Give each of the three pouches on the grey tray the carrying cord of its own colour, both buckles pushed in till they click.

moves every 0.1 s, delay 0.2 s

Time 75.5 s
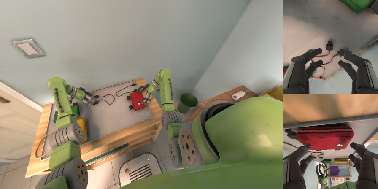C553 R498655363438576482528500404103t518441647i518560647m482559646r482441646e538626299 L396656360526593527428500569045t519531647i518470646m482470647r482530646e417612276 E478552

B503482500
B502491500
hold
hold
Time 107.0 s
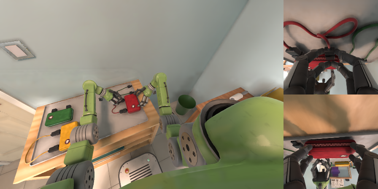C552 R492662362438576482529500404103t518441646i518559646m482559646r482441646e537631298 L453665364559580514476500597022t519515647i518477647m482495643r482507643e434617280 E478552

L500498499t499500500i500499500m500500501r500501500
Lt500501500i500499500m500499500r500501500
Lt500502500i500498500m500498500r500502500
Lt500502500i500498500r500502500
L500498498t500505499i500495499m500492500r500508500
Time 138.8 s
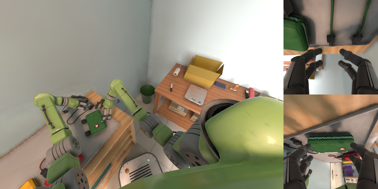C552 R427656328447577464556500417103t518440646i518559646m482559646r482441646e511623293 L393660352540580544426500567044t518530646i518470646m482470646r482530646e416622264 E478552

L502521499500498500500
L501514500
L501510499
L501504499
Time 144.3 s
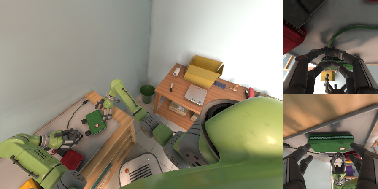C552 R427656328447577464555500417103t518440646i518559646m482559646r482441646e511623293 L394666292550580533445500583022t519515647i518477647m482495643r482506643e429625234 E478552

R499511498 L506499501
R499514497500499500500 L508499501500499500500e505499498
R499514497 L509499502e506498498
R498512496 L509499503e505498499
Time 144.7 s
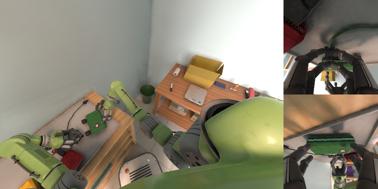C552 R426661327447577464556500417103t518440646i518559646m482559646r482441646e511624293 L396666292550580534444500583022t519515647i518477647m482495643r482506643e431626233 E478552

R498508497 L508499504e504499500
R498504498 L508500504e503499500
L507500504e503499500
Re499500500 L507500503e503498500
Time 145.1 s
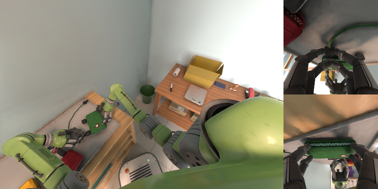C552 R425665326447577464556500417103t518440646i518559646m482559646r482441646e510625292 L398667294550580534444500583022t519515647i518477647m482495643r482506643e433625233 E478552

Re500501500 L506499503e503497500
Re500502500 L505499502t500485494i500522492m500510495r500490495e502497500
Lt499483492i500526490m500513493r500487493
R500499498 Lt499480491i500530488m500517491r500483491
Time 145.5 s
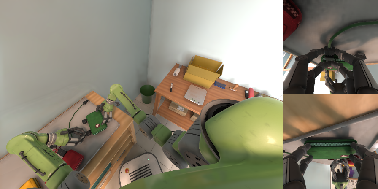C552 R425665327447577464556500417104t519440646i518560646m482559646r482441646e510626292 L400667295550580534444500583022t519515646i518477647m482495643r482506643e434624233 E478552

Lt499478490i500533486m500520489r500480489
Lt500476488i500536483m500523486r500478487
Rt500500501i500499501 Lt500474486i500539480m500525484r500475484
L504500501501500499500
R499499497 L504500501502500497500
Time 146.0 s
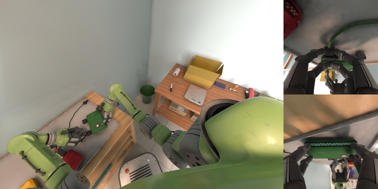C552 R425665326447577464557500418104t519440646i518560646m482559646r482441646e510626292 L400667295550580534444500583021t519514646i518477647m482495643r482505643e434624233 E478552

L505500502503500496500i500539481
R497499496500502501500 L507500503503500496500
R496500495 L509500504
R496499495499502501500 L509500504
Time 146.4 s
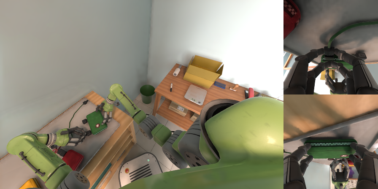C552 R425665326448577464557500418104t519440647i518560647m482559646r482441646e510626292 L401667296552578535444500583021t519514646i518477647m482495643r482505643e434624233 E478552

R495500495 L510500506
R494500494499503501500 L511501506
Rt499500499i500497501 L511501506
R494500493t499499499 L511500506
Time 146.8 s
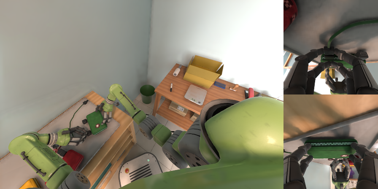C552 R425665327448578465557500418105t519441647i518561646m482559646r482441646e510626293 L402667297552578535444500583021t520513645i518477647m482495643r482505643e434625233 E478552

Ri500496501 L509500505
Ri500495502
hold
Ri500495502 L508500505502499498500
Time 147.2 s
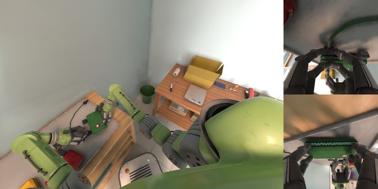C552 R425665326449578464557500418105t519440646i518561646m482559646r482441646e509626293 L403667297552578535444500583021t520513645i518477647m482495643r482505643e435625233 E478552

Ri500494502
hold
L507499504
R496500495t499500501i500494503 L506499503
R497500495i500493503 L504498502
R498500497499503502500 L501498501
R500500498499502502500 L498499499
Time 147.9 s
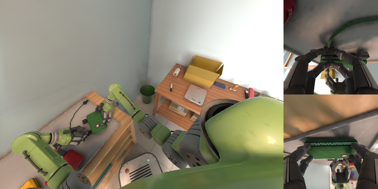C552 R425665326449578464557500418105t518440646i518561646m482559646r482441646e509626292 L403667297552577535444500583021t520513646i518477647m482495643r482505643e435625233 E478552

R501500498499502502500t500501500 L497499497
R502501499i500494501 L497499497
R502501500500501501500 Lt500480491i500532486m500518490r500482490
Ri500501499 Lt500487495i500523492m500509496r500491496
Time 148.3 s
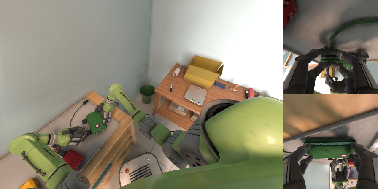C552 R425665326447577464557500418101t518440647i518557648m482559646r482441646e510626292 L402667296553576536444500583021t519514646i518477647m482495643r482505643e433624233 E478552

Ri500504498 Lt500488496i500521493m500507497r500493497
Ri500505498 L501499499t500487495i500520493
Lt500490496i500515495m500506497r500494497
L501499499t500496499i500505499m500502499r500498499
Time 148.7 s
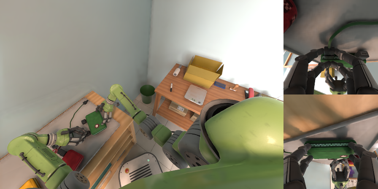C552 R425665326447577464556500417100t518441647i518557647m482559646r482441646e510626292 L401667296553576536444500583022t519515647i518477647m482495644r482506643e434624233 E478552

L501498499t500500499i500499500m500499500r500501500
Lt500501500i500499500
Lt500502500i500499500m500499500r500501500
Lt500502500i500498500m500498500r500502500
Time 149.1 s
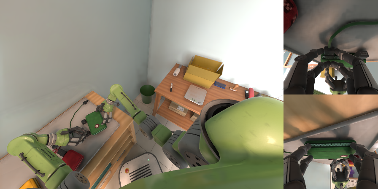C552 R425665326447577464556500417103t518441647i518559646m482559646r482441646e510626292 L401667296553576537444500583027t519517647i518474647m482493644r482508644e434624233 E478552

L501498500t500505500i500495500m500492501r500508501
L501494500499500501500t500510500i500490500m500482502r500517502
L501488499i500493499m500482502r500517502
L501482499499500502500i500497499
L501479499498500503500t500503500i500502499m500493501r500507501
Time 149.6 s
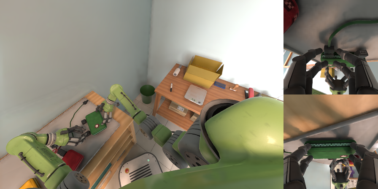C552 R425665326447577464556500417103t518441647i518559646m482559646r482441646e510626292 L401664296553577536444500583043t519526647i518467647m482479646r482521646e434623233 E478552

L501480500498500503500i500504500
L502485499i500504500
L501491499499500501500i500503500m500499500
Lr500501500
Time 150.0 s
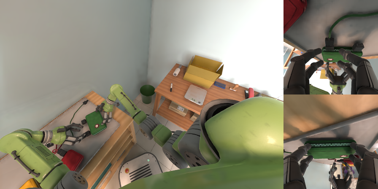C552 R425665326447577464556500417103t518441647i518559646m482559646r482441646e510626292 L401657296550580534443500582042t519529647i518470647m482472647r482528646e434618233 E478552

hold
hold
L498499511500499500500t500502499i500499500m500498500r500502500
L493499523500497500500r500502500
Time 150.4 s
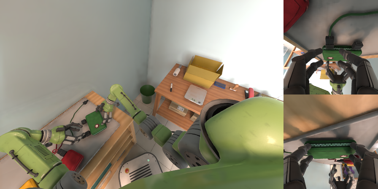C552 R425665326447577464556500417103t518441647i518559646m482559646r482441646e510626292 L401656296550580534443500582042t519529647i518471647m482472647r482528646e434618233 E478552

L487500538500495500500t500501500m500498500
L483500548500493500500i500499500
L482499554501492501500
L482498555501492501500
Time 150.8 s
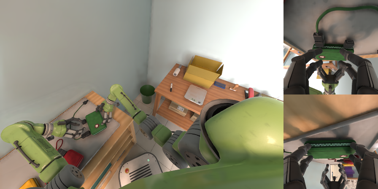C552 R425665326447577464556500417103t518441647i518559646m482559646r482441646e510626292 L396657310548580536439501579044t519530647i518470647m482470647r482530646e426620241 E478552

L482499555501492501500
L482499554501491501500
L482499555501491501500
L481498555501492501500
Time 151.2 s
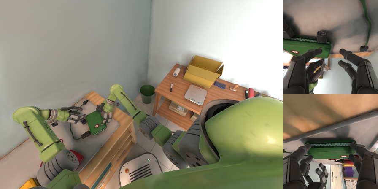C552 R425665326447577464556500417103t518441647i518559646m482559646r482441646e511627292 L388657336544580542430501571044t519530647i518470647m482470647r482530646e416618254 E478552

L481498555501492502500
L482499553501491502500
L486499544501492502500
L490498531501494501500
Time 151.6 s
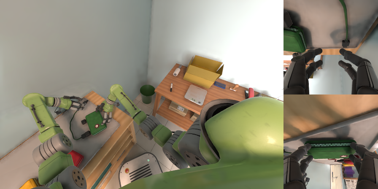C552 R425665326447577464556500417103t518441647i518559646m482559646r482441646e511627291 L380657358539580546423501563044t519530647i518470647m482470647r482530646e408611269 E478552

L495498515
L498498504
L501499499
hold
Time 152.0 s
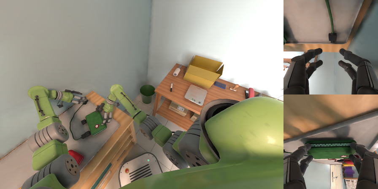C552 R425665326447577464556500417103t518441647i518559646m482559646r482441646e511627291 L378657364537580548421501561044t519530647i518470647m482470647r482530646e405606275 E478552

L501500500
L501505501500499500500
L500512501500497500500
L500519501500496501500
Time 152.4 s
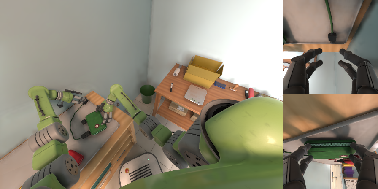C552 R425665326447577464556500417103t518441647i518559646m482559646r482441646e511627292 L377658365536580548420500560044t519530647i518470647m482470647r482530646e405606275 E478552

L500523501500496501500
L501522500500497500500
L501519500500498500500
L501513500
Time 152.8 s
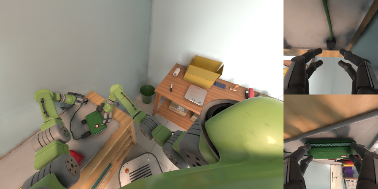C552 R425665326447577464556500417103t518441647i518559646m482559646r482441646e511627292 L377668365534580550417501556044t519530647i518470647m482470647r482530646e405609275 E478552

L502509499
L502504499
hold
hold
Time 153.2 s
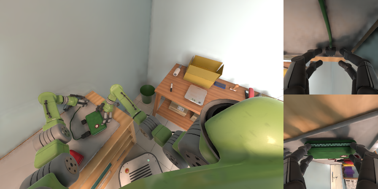C552 R425665326447577464556500417103t518441647i518559646m482559646r482441646e511627292 L377671365533580550417500555044t519530647i518470647m482470647r482530646e405610275 E478552

Lt500501500
Lt500497500i500503500m500503500r500497500
Lt500491500i500508500m500508500r500492500
Lt500488500i500512500m500512500r500488500
Lt500487500i500512500m500512500r500488500
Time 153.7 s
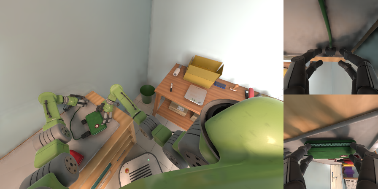C552 R425665326447577464556500417103t518441647i518559646m482559646r482441646e510627292 L376671366533580550417500555039t519526647i518471647m482474647r482526646e405610275 E478552

Lt500487500i500513500m500512500r500488500
Lt500494500i500514499m500505500r500495500
Lt500499499i500503499m500505500r500495500
Lt500493497i500511496m500506498r500494498
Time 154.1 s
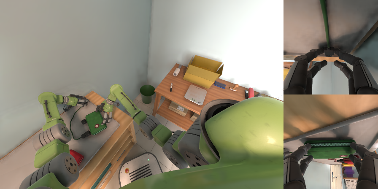C552 R425665326447577464556500417103t518441647i518559646m482559646r482441646e510627292 L376671366533580550417501555024t519515648i518475648m482485647r482515647e404610276 E478552

Lt500483492i500525490m500519491r500481491
Lt500476488i500537483m500529483r500472483
Lt500474486i500543479m500528482r500472482
Lt500476487m500525484r500475485
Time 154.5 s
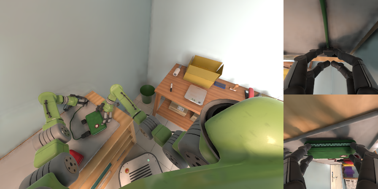C552 R425665326447577464556500417103t518441647i518559646m482559646r482441646e510626292 L377671366534580549417501555022t519512646i518474647m482495643r482505643e405610276 E478552

Li500542480
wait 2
L500494499
L500486496
L501480482501504501500t500478489i500538482m500522487r500479487
L503481464501508500500t500485494i500529489m500514494r500487494
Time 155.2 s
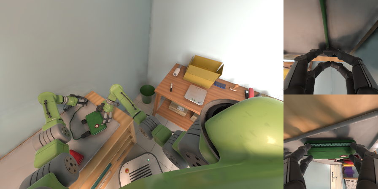C552 R425665326447577464556500417103t518441647i518559646m482559646r482441646e511626292 L377669365533580550417500555021t519512646i518475647m482495643r482505642e405610274 E478552

R502498498 L503486449500510500500t500488495i500525491m500509496r500492496
L502492443500512500500t500485493i500529489m500513493r500488494
L502498441500513499500t500481491i500532487m500517491r500484491
L501500441500513499500t500479490i500535485m500520489r500481489
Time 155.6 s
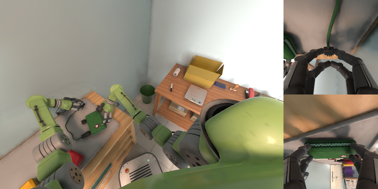C552 R425665326447577464556500417103t518441647i518559646m482559646r482441646e511627292 L377663347539580546424499565022t519513647i518476647m482494643r482505643e408616264 E478552

L502501442499513499500t500476488i500538482m500522487r500478487
L502500445499513500500t500474486i500541479m500525484r500475484
L504502451499512500500
L505505459500510499500
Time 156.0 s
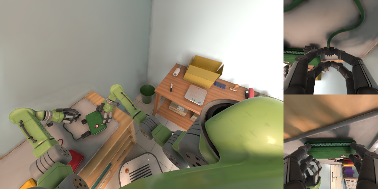C552 R425665326447577464556500417103t518441647i518559646m482559646r482441646e511626292 L377663324546580539436499577021t519513647i518476647m482495643r482505643e410618253 E478552

L505508475500506499500
L505508490
L504505498499502500500t500476488i500537482m500522487r500479487
Lt500483492i500528489m500513493r500487493
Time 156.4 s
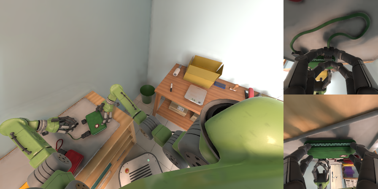C552 R425665326447577464556500417103t518441647i518559646m482559646r482441646e510626292 L379666313549580535443499582021t519513647i518476647m482495643r482505643e412620248 E478552

Lt500487495i500522493m500507497r500493497
hold
hold
L502499500
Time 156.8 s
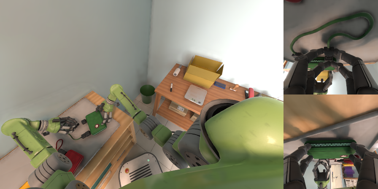C552 R425665326447577464556500417103t518441647i518559646m482559646r482441646e511626292 L379667313550580533445500583022t519514647i518476647m482494643r482506643e412620248 E478552

L503499500
L505499501
L507499502
L509499503
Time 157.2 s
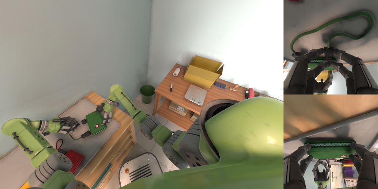C552 R425665326447577464556500417103t518441647i518559646m482559646r482441646e511626292 L380667313550580533445500583022t519514647i518476647m482494643r482506643e412620248 E478552

L509499504
L508500504
L508500504
L508500504
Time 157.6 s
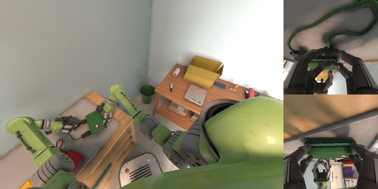C552 R425665326447577464556500417103t518441647i518559646m482559646r482441646e510626292 L383667315550580533445500583022t519514647i518476647m482494643r482506643e414621248 E478552

L507499504
L506499503
hold
L503499501t500484492i500525490m500512494r500489494
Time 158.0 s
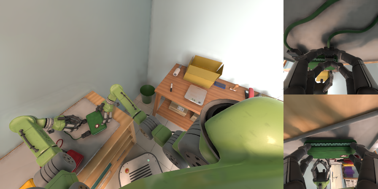C552 R425665326447577464556500417103t518440647i518559646m482559646r482441646e511626292 L385667316550580533445500583022t519514647i518476647m482494643r482506643e415621249 E478552

Lt500481491i500529488m500515492r500485492
L502499500t500479490i500532486m500518490r500482490
Lt500477488i500536484m500521487r500479488
Lt499474486i500539481m500524485r500476485
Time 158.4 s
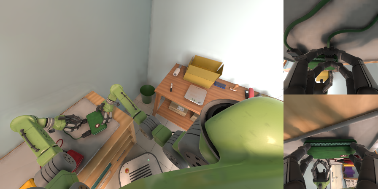C552 R425665326447577465556500417103t519440647i518559646m482559646r482441646e511627292 L385667316550580533445500583021t519514647i518476647m482495643r482505643e415621249 E478552

Lt499473486i500540480m500525484r500475485
hold
L502499501t500474486
R499499498 L503500502
R498499497 L505500503
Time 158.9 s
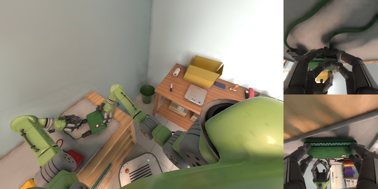C552 R425665326447577464556500417103t519440647i518560646m482559646r482441646e511627292 L385667316550580533445500583021t518513647i518476647m482495643r482505643e415621249 E478552

R498499497499498500500 L507500504
R497500496 L508499505
R497500496500498501500 L508499505
R496500495500498501500t499502499 L509500506
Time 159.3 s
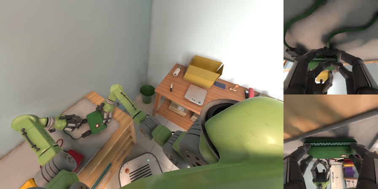C552 R425665326447577464556500417104t519439647i518559646m482559646r482441646e510626292 L386667318550580533445500583021t519513646i518476647m482495643r482505643e416621249 E478552

R495500494t498502500i500500501 L510500506
R495500494499497501500 L511500506
R495500494
Rt497502501 L510500505
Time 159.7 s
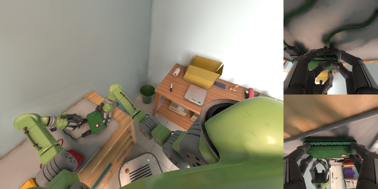C552 R425665326448578465556500417104t520440645i518560646m482559646r482441646e510626292 L387667319549581533445500583021t520513646i518476647m482495643r482505643e417621249 E478552

hold
Rt496502501
hold
Ri500498500
R494501493t495502502 L511501506
R493501492 L512501507
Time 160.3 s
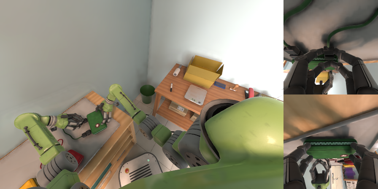C552 R425665326448578465556500417104t520440646i518561647m482559646r482441646e510626292 L387667319548581532445500583021t520513646i518476647m482495643r482505643e417621249 E478552

Rt494502501
Rt494502501
Ri500498501
R492500492t494502501
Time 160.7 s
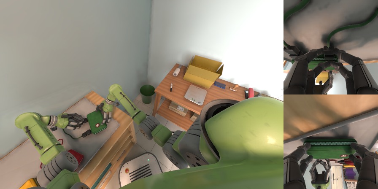C552 R425665326448578466555500416104t520440646i518560646m482559646r482441646e510626292 L388667319548582532445500584021t520513646i518476646m482495643r482505643e417622250 E478552

L511501506
R491500491498494503500t494502501i500497501 L512501507
L513501508
R491500490 L513500509
L513500508
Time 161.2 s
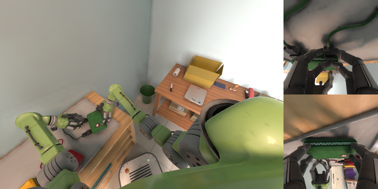C552 R425665327448579466555500416104t519440647i518560647m482559646r482441646e510626292 L388667319548582532445500584021t520513646i518476646m482495643r482505643e417622250 E478552

Rt493503501
hold
hold
R492500491t493504500 L511500504
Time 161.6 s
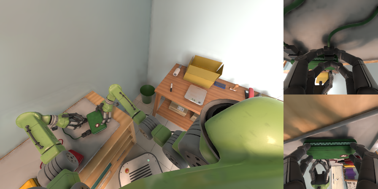C552 R425665326448579466555500416104t519439647i518559647m482559646r482441646e510626292 L388667320548582532445500584021t520513646i518477646m482495643r482505643e417622250 E478552

R493500492t494505500 L509500503
R495500494498495503500 L506500501
R497500495499496503500 L503500499
R499500496499497503500t495505501 L501500497
R501500497499498502500 L498499496
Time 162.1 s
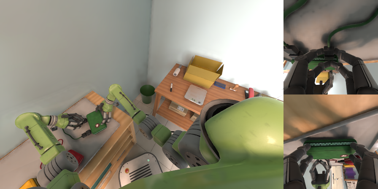C552 R425665326448578465555499416104t517439646i518560647m482559646r482441646e510626292 L388667319549581532445500584021t519514646i518477646m482495643r482505643e417621249 E478552

R502500498t498505501 L497499496
R503500499t500504501i500499500 L497499496
R503500501500499501500t503499500i500501499 Lt500479490i500532487m500518490r500483491
Rt504497499 Lt500485494i500523492m500509496r500492496
